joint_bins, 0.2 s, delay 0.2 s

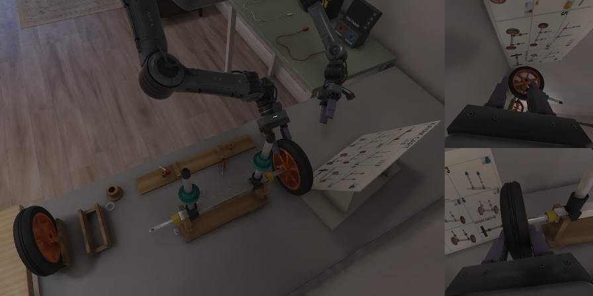R joints 67 16 -108 94 -19 -80 -53, 560 -4 152, 86 -7 -50, -7 -100 2, 44. L joints -3 44 -17 91 -27 18 -57, 515 253 116, 67 -69 -27, 24 -14 96, 44. Torso joints 575. Base. Camera 853 -443 885, -45 30 -84, 49 87 4

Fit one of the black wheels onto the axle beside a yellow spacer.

135 135 118 135 132 131 133 93 128 128 128 128 128 128 128 118 128 128 128 128
